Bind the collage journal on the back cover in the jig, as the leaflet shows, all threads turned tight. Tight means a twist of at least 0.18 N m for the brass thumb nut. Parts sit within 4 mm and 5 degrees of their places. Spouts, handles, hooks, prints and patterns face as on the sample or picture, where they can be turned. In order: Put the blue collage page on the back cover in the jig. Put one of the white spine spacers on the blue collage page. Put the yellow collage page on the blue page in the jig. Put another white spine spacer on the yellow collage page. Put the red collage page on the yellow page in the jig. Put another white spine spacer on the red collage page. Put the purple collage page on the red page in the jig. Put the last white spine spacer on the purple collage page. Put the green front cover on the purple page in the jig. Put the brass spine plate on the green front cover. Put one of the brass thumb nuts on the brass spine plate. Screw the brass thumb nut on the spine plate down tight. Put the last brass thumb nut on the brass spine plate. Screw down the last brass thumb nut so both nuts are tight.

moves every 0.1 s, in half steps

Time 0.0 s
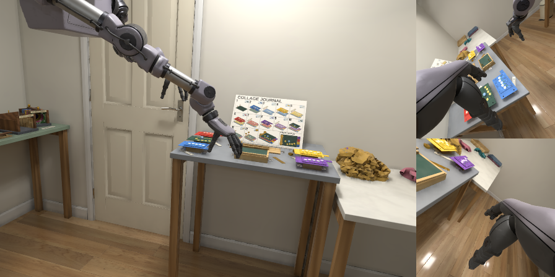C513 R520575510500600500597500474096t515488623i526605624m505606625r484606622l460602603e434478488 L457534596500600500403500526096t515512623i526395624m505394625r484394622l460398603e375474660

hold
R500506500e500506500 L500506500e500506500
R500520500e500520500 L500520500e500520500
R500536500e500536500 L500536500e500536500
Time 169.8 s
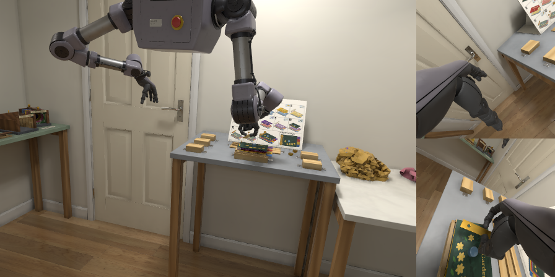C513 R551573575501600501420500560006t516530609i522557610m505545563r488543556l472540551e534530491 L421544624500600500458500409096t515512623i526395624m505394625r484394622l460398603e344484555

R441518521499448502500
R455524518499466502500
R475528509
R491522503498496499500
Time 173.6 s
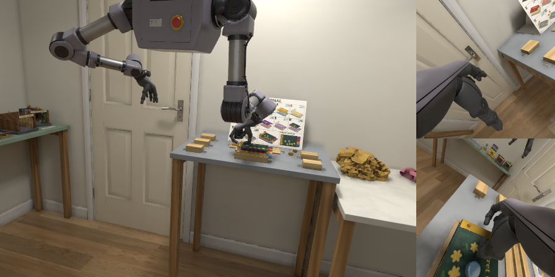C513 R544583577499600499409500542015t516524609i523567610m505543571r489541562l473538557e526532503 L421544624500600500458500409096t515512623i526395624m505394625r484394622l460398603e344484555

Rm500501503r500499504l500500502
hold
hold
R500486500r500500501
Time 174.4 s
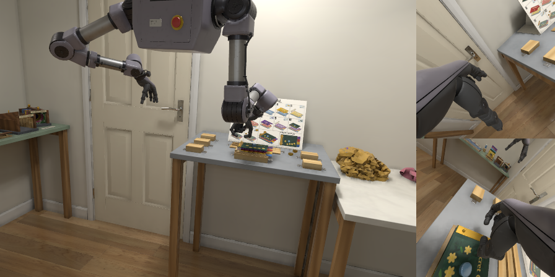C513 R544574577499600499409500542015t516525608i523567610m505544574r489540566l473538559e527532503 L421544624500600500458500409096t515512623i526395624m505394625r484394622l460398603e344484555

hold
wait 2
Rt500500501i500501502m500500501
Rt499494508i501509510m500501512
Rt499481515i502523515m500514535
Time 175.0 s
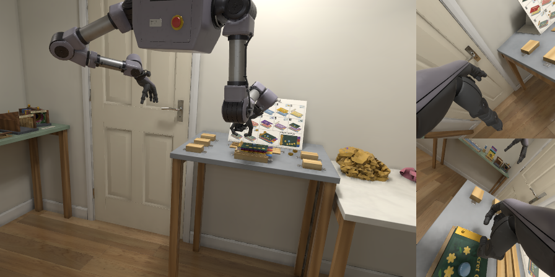C513 R544574577499600499409500542017t515524610i523570614m505543577r489540566l473538559e527532503 L421544624500600500458500409096t515512623i526395624m505394625r484394622l460398603e344484555

Rt500471514i503531512m500537547
Rt500470507i502527504m500557537
Rt501480501i501513500m500549517
Ri501506499m500529503
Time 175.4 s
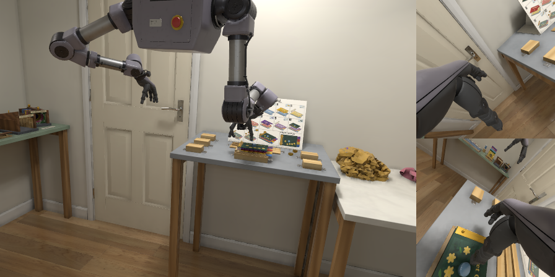C513 R544574577499600499409500542093t515491624i526603625m505595626r489540566l473538559e527532503 L421544624500600500458500409096t515512623i526395624m505394625r484394622l460398603e344484555

Rt500497499m500511499
hold
R500494500t500503501i499494501m500496500
R502486501t500507501i499491501m500491500
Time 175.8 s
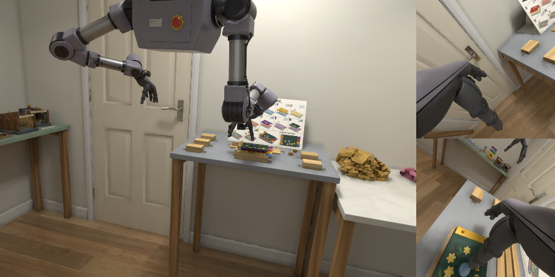C513 R544573577499600499409500542096t515489623i526604625m505605625r489540566l473538559e527532503 L421544624500600500458500409096t515512623i526395624m505394625r484394622l460398603e344484555

R511480505t500510501i499489500m500488500
R527480510499502502500t500511501i499490500m500489500
R548488518500510500500t500511500i499490500m500489500
R566498524502520501500t500511500i499489500m500489500
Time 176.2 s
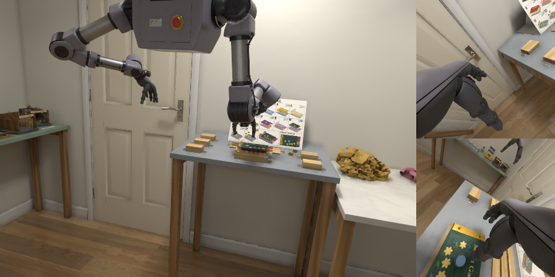C513 R549570579499600499411499545074t515501625i524590626m505591625r489540566l473538559e534531504 L421544624500600500458500409096t515512623i526395624m505394625r484394622l460398603e344484555

R575508528502528501500t500510500i499489500m500489500
R583512531500534500500t500510500i499489500m500489500
R583516531501538498500t500510500i500495500m500490500
R583518531501540498500t500510500i500495500m500495500
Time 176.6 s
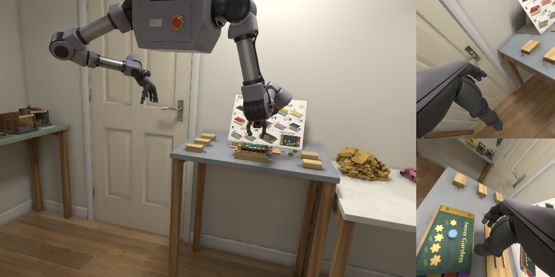C513 R566572586498600499423499564048t515514625i523577626m505577625r489540566l473538559e548528503 L421544624500600500458500409096t515512623i526395624m505394625r484394622l460398603e344484555

R583518531501540498500t500499500i500498500m500499500
R584516532501540498500t500503499i499494499m500497499r500500498l500500499
R585516530501540498500t500501500i500498500m500498500r500499500l500500501
R583518531501540498500m500499500r500499500
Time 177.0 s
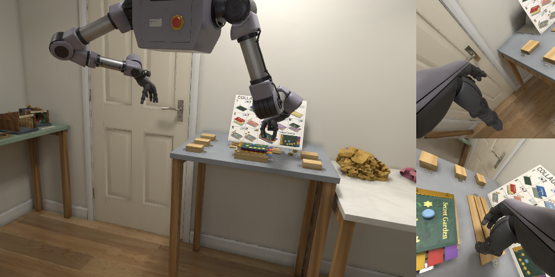C513 R583575592498600500444499583040t515518624i523572625m505573625r489540565l473538559e557525506 L421544624500600500458500409096t515512623i526395624m505394625r484394622l460398603e344484555

R580518531501538498500t500506499i500498500m500498500r500500499l500500499
R582518533499538497500t500501500i500500499m500500501r500501500l500499500
R583518531499538497500i500501500m500500501l500499500
R583518531501540496500i500502500m500501500r500500501l500500501
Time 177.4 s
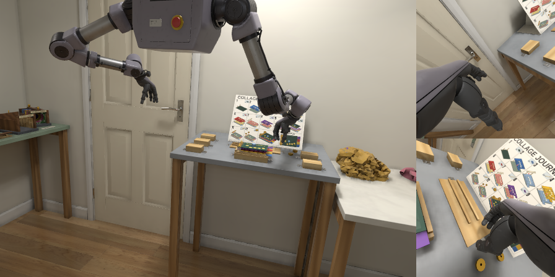C513 R600579599498600500469500595037t515521624i523573625m505573626r489540565l473537559e562522513 L421544624500600500458500409096t515512623i526395624m505394625r484394622l460398603e344484555

R581518530502538497500
R581522530501536498500
R575524528499530497500
R563528525499522497500
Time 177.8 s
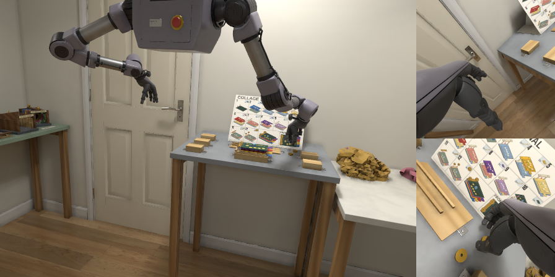C513 R617583605499600501494499600039t515520624i523574625m505573625r489540566l473537560e567518524 L421544624500600500458500409096t515512623i526395624m505394625r484394622l460398603e344484555

R541530518499512497500
R522530510
R507524504
R501514503
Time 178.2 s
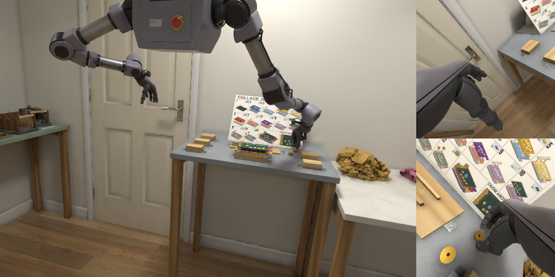C513 R623589607500600500499500600039t515520624i523574625m505573625r489540566l473537560e569515532 L421544624500600500458500409096t515512623i526395624m505394625r484394622l460398603e344484555

hold
R500500500500500500500
hold
hold
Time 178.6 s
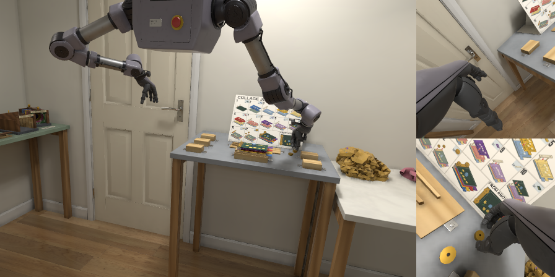C513 R623590607500600500499500600039t515520624i523574625m505573625r489540566l473537560e569514533 L421544624500600500458500409096t515512623i526395624m505394625r484394622l460398603e344484555

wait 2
R498510499
R498520496500502500500
R498522496
R500516500
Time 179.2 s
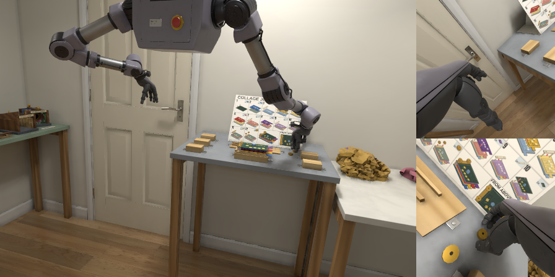C513 R623593607500600500500500600039t515520624i523574625m505573625r489540566l473537560e569514534 L421544624500600500458500409096t515512623i526395624m505394625r484394622l460398603e344484555

R500510500
hold
hold
Rt500502500i500499500m500498500
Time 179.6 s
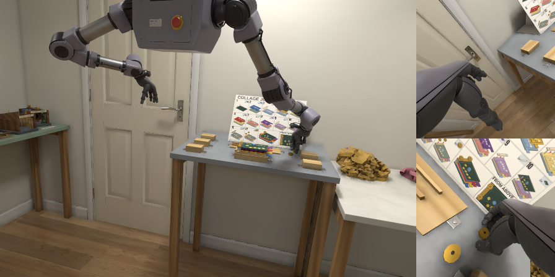C513 R623594607500600500500500600039t515520624i523574625m505573625r489540566l473537560e569514535 L421544624500600500458500409096t515512623i526395624m505394625r484394622l460398603e344484555

Rt500506500i500496500m500495500
hold
Rt500505500i500496500m500495500
Rt500504500i500496500m500495500
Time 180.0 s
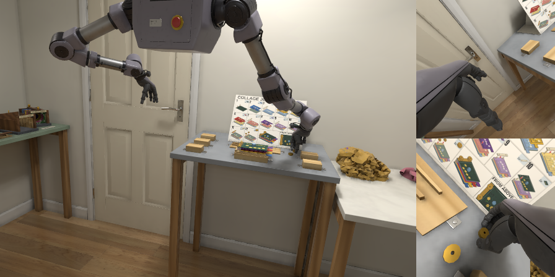C513 R623594607500600500500500600029t515526624i523570625m505568625r489540566l473537560e569514535 L421544624500600500458500409096t515512623i526395624m505394625r484394622l460398603e344484555

Rt500504500i500496500m500495500
Rt500504500i500496500m500495500
Rt500505500i500496500m500495500
Rt500499500i500496500m500500499
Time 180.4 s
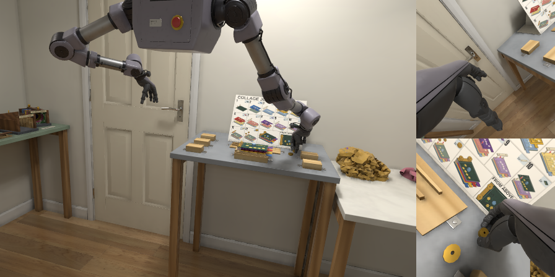C513 R623594607500600500500500600021t515529625i522565625m505564626r489540566l473537560e569514535 L421544624500600500458500409096t515512623i526395624m505394625r484394622l460398603e344484555

Ri500496500m500501499
Rt500503499i500501500m500498499
Rt500510498i500500499m500495500r500500499l500500499
Rt501513497i500499499m500494499r500500497l500500497
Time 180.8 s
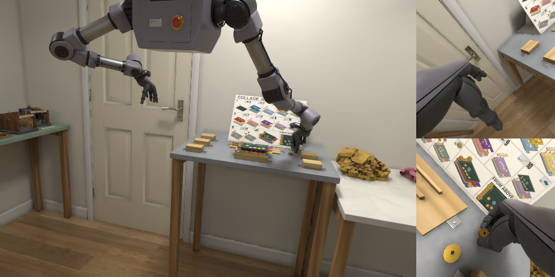C513 R623594607500600500500500600020t515529625i522564625m505564625r489540566l473538559e569514535 L421544624500600500458500409096t515512623i526395624m505394625r484394622l460398603e344484555

Rt501510497i500497499
Rt500509498r500500497
Ri500496499m500493497r500500497l500500498
Rl500500498
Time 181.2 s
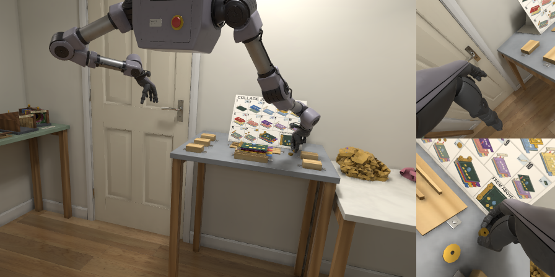C513 R623594607500600500500500600019t515530624i522564625m505563626r489540562l473537556e569514535 L421544624500600500458500409096t515512623i526395624m505394625r484394622l460398603e344484555

Rr500500497l500500498
Ri500498500m500494498r500501497l500500498
R500498500
R500488500t501510498r500501498l500501498
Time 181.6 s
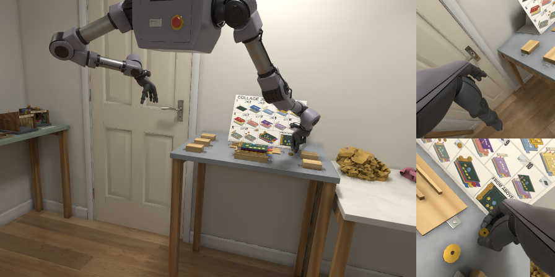C513 R623594607500600500500500600019t515530625i522563625m505563626r488541558l473538554e569514534 L421544624500600500458500409096t515512623i526395624m505394625r484394622l460398603e344484555

R500474500
R500460500r500501498l500501498
R502454501
R500470500
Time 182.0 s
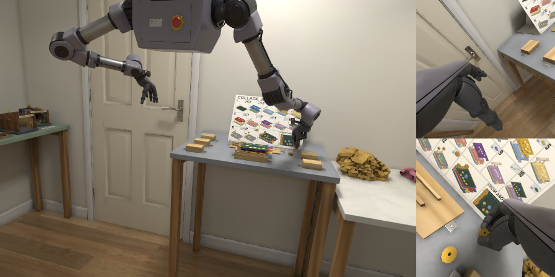C513 R623587607500600500500500600019t515530625i522564625m505564626r488542556l473539552e568516530 L421544624500600500458500409096t515512623i526395624m505394625r484394622l460398603e344484555

R500488500t501509497i500497499m500493497r500501499l500501499
hold
hold
hold
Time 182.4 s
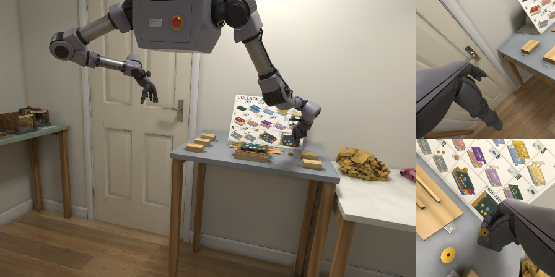C513 R623585607500600500500500600018t516530624i522563625m505563625r488543556l472540551e568516529 L421544624500600500458500409096t515512623i526395624m505394625r484394622l460398603e344484555

B496499506
B489496517
B480493531
B472490544
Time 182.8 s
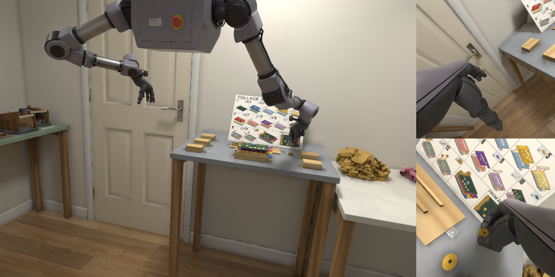C513 R619585610500600500495500600018t516530624i522563625m505563625r488543556l472540551e568516529 L416544618500600500462500408096t515512623i526395624m505394625r484394622l460398603e342484545

B465488554
B460486562
B454483571
B452481575
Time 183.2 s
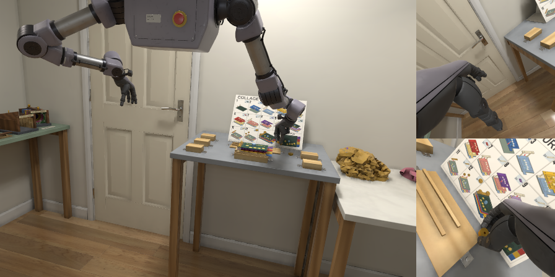C513 R600585617500600500478500598018t516530624i522563625m505563625r488543556l472540551e564516530 L399544590500600500479500402096t515512623i526395624m505394625r484394622l460398603e339484506

B450480579
B449480581
B450481579
B452481576
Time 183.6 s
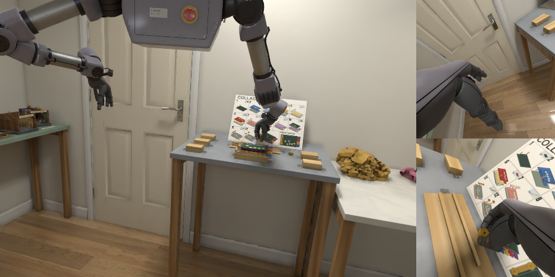C513 R574585622500600500456500590018t516530624i522563625m505563625r488543556l472540551e559516529 L385544550500600500502500400096t515512623i526395624m505394625r484394622l460398603e346484454

B456483570
B460485563
B466488553
Rt500508498r500500501 B472490543
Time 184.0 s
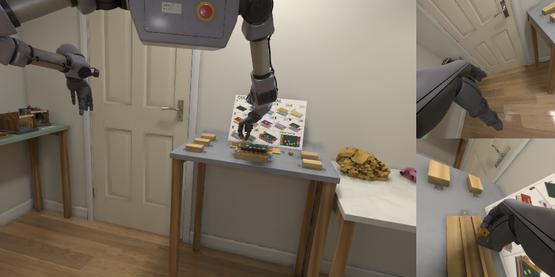C513 R553585622500600500440500580018t516530624i522563625m505563625r488543556l472540551e555516528 L381544516500600500520500402096t515512623i526395624m505394625r484394622l460398603e360484414

B481493530
B489496518
hold
hold
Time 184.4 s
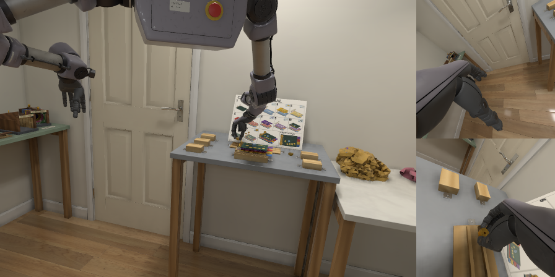C513 R546585621500600500436500576019t515530624i522563625m505563625r488543556l472540551e555516527 L381544505500600500526500403096t515512623i526395624m505394625r484394622l460398603e367484402

hold
hold
hold
R501486491500492500500
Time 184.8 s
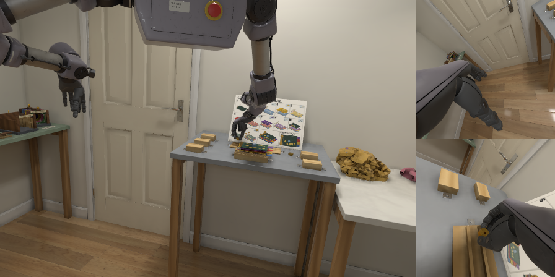C513 R546585621500600500436500577019t515530624i522563625m505563625r488543556l472540551e555516527 L381544505500600500526500403096t515512623i526395624m505394625r484394622l460398603e366484402

R502472479500482500500
R502468468500466500500
R500472460500452500500t501509498m500493497l500501500
R503476456500446500500t501511497m500492496
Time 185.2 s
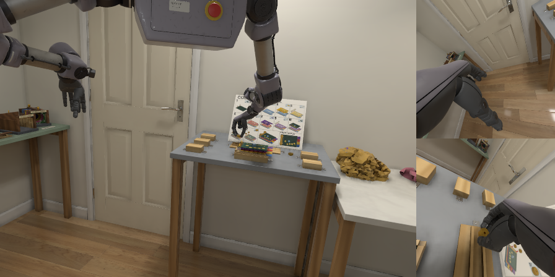C513 R547579615500600501420500561019t515530624i522563625m505563625r488543556l472540551e560516524 L381544505500600500526500403096t515512623i526395624m505394625r484394622l460398603e366484402

R502478453499444502500t501512497i500497499r500500499
R503480452499442502500
R502482453499442502500
R503484452498444499500m500492497
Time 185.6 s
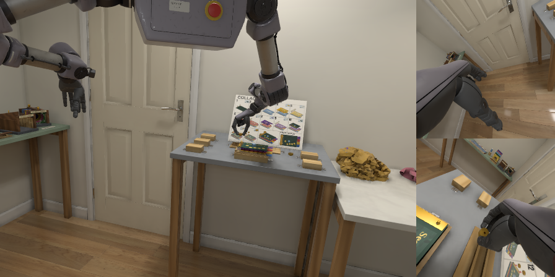C513 R547575605500600501403500524018t516530624i522563625m505563625r488543556l472540551e565514523 L381544505500600500526500403096t515512623i526395624m505394625r484394622l460398603e366484402

R503484452498444499500
R503486452497442501500
R503486452499442502500
R502490451499444502500
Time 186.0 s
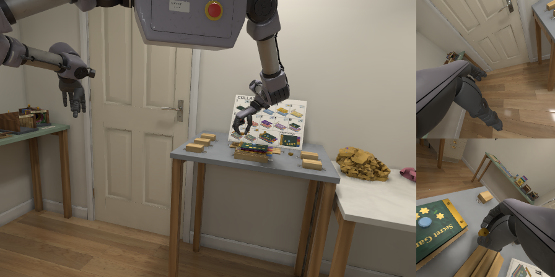C513 R548572596500600501401500483018t516530624i522563625m505563625r488543556l472540551e566514523 L381544505500600500526500403096t515512623i526395624m505394625r484394622l460398603e366484402

R503496449498448499500
R500506460498464499500
R499516476497482501500
R502516487t501510498i500498500
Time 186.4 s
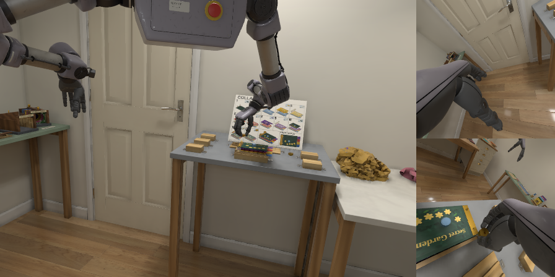C513 R548573587500600500409500458018t516530624i522563625m505563625r488543556l472540551e565515522 L381544505500600500526500403096t515512623i526395624m505394625r484394622l460398603e366484402

R501510496500498500500t500508498i500499500m500494498
hold
Rr500500501
hold
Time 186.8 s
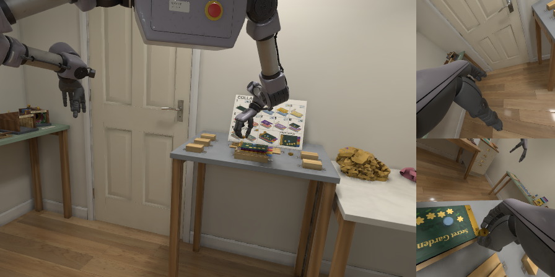C513 R548574587500600500409500458019t515530625i522563625m505563625r488543556l472540551e565515521 L381544505500600500526500403096t515512623i526395624m505394625r484394622l460398603e366484402

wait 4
R499500497
R497500493
R496502488
R496502488
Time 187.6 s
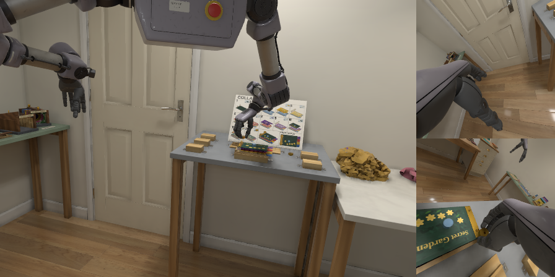C513 R548574585500600500409500458019t515530625i522563625m505563625r488543556l472540551e565516520 L381544505500600500526500403096t515512623i526395624m505394625r484394622l460398603e366484402

R495502489
R497502491
R495504489
R497504491
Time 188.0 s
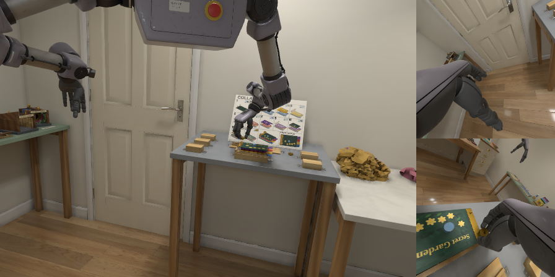C513 R547575583500600500409500458019t515530625i522563625m505563625r488543556l472540551e566517518 L381544505500600500526500403096t515512623i526395624m505394625r484394622l460398603e366484402

R496506492
R498506496
R501508498
R502508501
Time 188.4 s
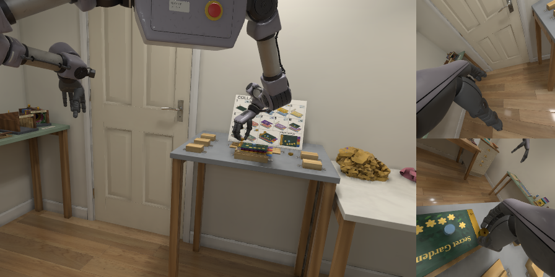C513 R547576582500600500409500458019t515530625i522563625m505563625r488543556l472540551e566517517 L381544505500600500526500403096t515512623i526395624m505394625r484394622l460398603e366484402

R500508500
R500506500
R500506500
hold
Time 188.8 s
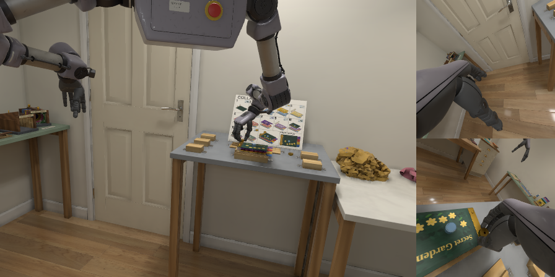C513 R547578582500600500409500458019t515530625i522563625m505563625r488543556l472540551e565518517 L381544505500600500526500403096t515512623i526395624m505394625r484394622l460398603e366484402

hold
Rt501510497i500497499m500493497r500500499
Rt501511497m500492497
R500500500500508500500t501516496i500494499m500490496
R500500500500524500500t501517495
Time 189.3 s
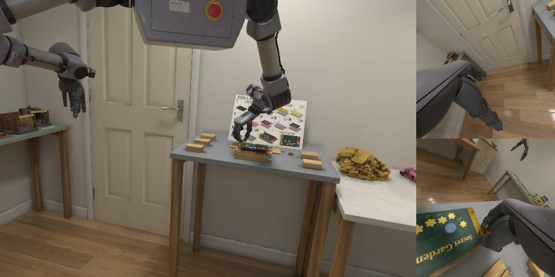C513 R547578582500600500408500461018t515530624i522562625m505562625r488543556l472540551e566518516 L381544505500600500526500403096t515512623i526395624m505394625r484394622l460398603e366484402

R500502500500546500500t501515496i500496499m500491496
R499502502500568500500t501512497i500497499m500492497
R499502502500586500500t501514496m500491496
R499502502500604500500t501515496i500495499m500490496
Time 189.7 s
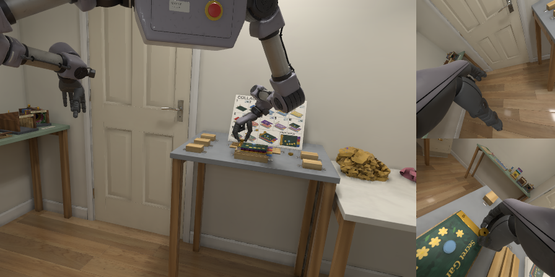C513 R546578582501600499401501512018t516530625i522563625m505562625r488543556l472540551e575517506 L381544505500600500526500403096t515512623i526395624m505394625r484394622l460398603e366484402

R499502502502612501500t501517495i500494498
R499502502502614501500
R499502502503614499500
R501500503503614499500
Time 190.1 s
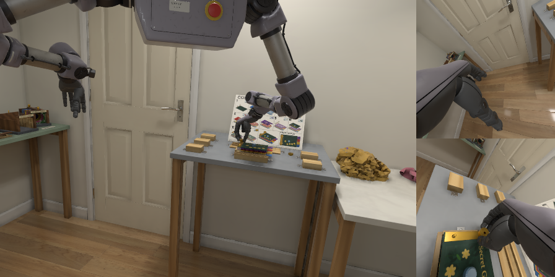C513 R546578582500600499440501580017t516530625i522562625m505562625r488543555l472540551e577520487 L381544505500600500526500403096t515512623i526395624m505394625r484394622l460398603e366484402

R502500504503614499500
R502502504501616498500
R502502504501616498500
R504500505501614496500
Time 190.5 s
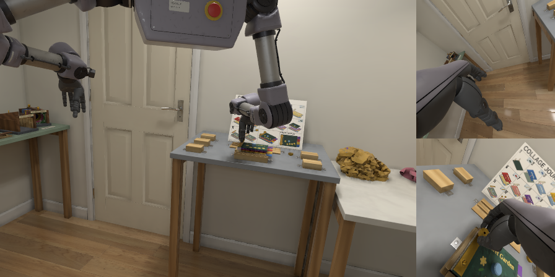C513 R546578583499600500517501599017t516530625i522562625m505562625r488543555l472540551e557529478 L380544505500600500526500403096t515512623i526395624m505394625r484394622l460398603e366484402

R505500503499616497500
R505500503499616497500
R506500502499614497500
R504500501499614497500
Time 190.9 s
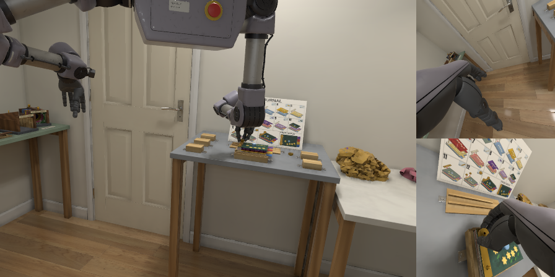C513 R547578583498600500583501555017t516529625i522561624m505562624r488543555l472540551e537532486 L380544505500600500526500403096t515512623i526395624m505394625r484394622l460398603e366484402

R506500499498612496500
R506500499498602496500
R504500498498582496500t500509498i500498500m500495498
R504500498498558499500t501500500i500501500m500499500
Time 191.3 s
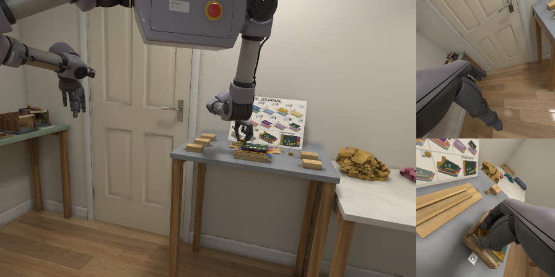C513 R547578583500600501600501493018t515529625i522562625m505562625r488543555l472540551e529530502 L380544505500600500526500403096t515512623i526395624m505394625r484394622l460398603e366484402

R504500498498538499500m500501500
R504500498498518499500t501500500i500501500
R501500498t500501500i500502500m500502500
Rt500500499
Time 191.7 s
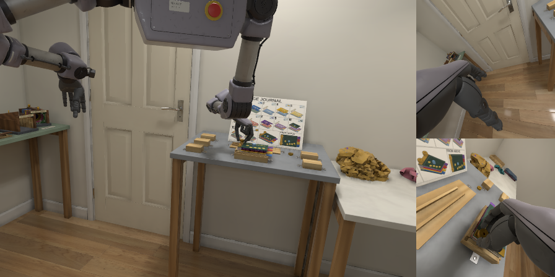C513 R547578583500600500598500481022t515526625i522563625m505563625r488543555l472540551e528528506 L381544505500600500526500403096t515512623i526395624m505394625r484394622l460398603e366484402

Rt500498499i500504500m500504500
Rt500498499i500502500
hold
R499500502500492500500
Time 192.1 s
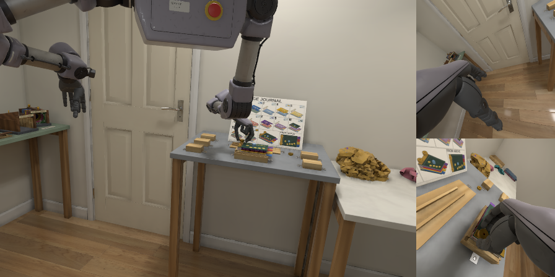C513 R548578583500600500598500481027t515524624i522566625m505567625r488543555l472540551e528528506 L381544505500600500526500403096t515512623i526395624m505394625r484394622l460398603e366484402

R497502501500478500500i500501500m500501500r500499503l500499502
R496504499500456500500t500501500i500502500r500499505l501498505
R497502498500432500500r500499505l501497506
R498500499500412500500i500502501m500501501r500499505l500498505
